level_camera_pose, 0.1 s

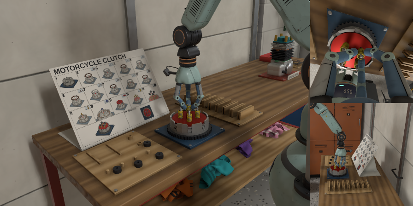R 101 398 971, 0 100 0, 91 -1 42, 18, tips 0 -18 146, 14 7 147, -15 9 146. Base. Camera 1334, -2 37 93, 100 6 0
R525600493500600500591499542018t500500500i500500500m500500500 B500500500

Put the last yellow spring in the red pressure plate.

R524593490500600500587499550050t500484500i516510500m486509500
